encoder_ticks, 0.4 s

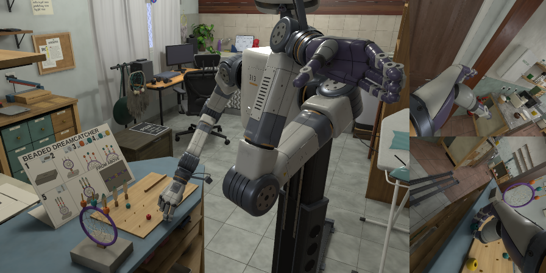R joints -15 47 -34 112 1 -29 13, 370 -220 857, 27 -13 -95, 73 67 12, 12, tips 13 31 125, 25 59 126, 7 56 126, -10 40 66, -21 39 59. L joints 61 6 5 139 -70 -106 54, 382 452 1522, 77 56 -29, 55 -83 -13, 96, tips 15 12 123, 21 -106 124, 4 -106 125, -13 -107 122, -28 -104 102. Torso joints 890. Base. Camera 764 723 1620, -47 -79 -39, -86 51 -1
1873,2584,1660,3324,2056,1720,2202,12,13,31,125,25,59,126,7,56,126,-10,40,66,-21,39,59,2743,2113,2099,3627,1251,846,2664,96,15,12,123,21,-106,124,4,-106,125,-13,-107,122,-28,-104,102,890,0,0,2048

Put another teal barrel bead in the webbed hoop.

1872,2597,1664,3347,2064,1707,2205,0,16,45,121,23,54,124,6,53,124,-10,40,64,-21,39,57,2744,2113,2100,3627,1252,845,2664,96,15,12,123,21,-106,124,4,-106,125,-13,-107,122,-28,-104,102,890,0,0,2048
